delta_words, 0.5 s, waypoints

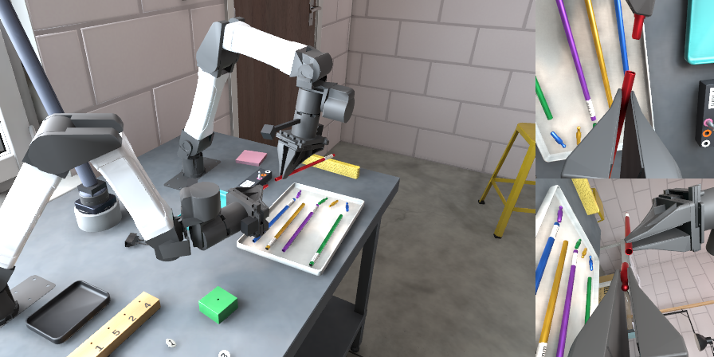R -23 469 786, 72 0 69, 3 -100 -4, 7. L 35 457 838, -15 98 -10, -66 -2 75, 7. Camera 581, 0 49 87, 100 0 0

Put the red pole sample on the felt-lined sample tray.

R right 5 up 1 away 4 tipaway 0 close 7 L left 1 up 1 away 1 ccw 2 close 7
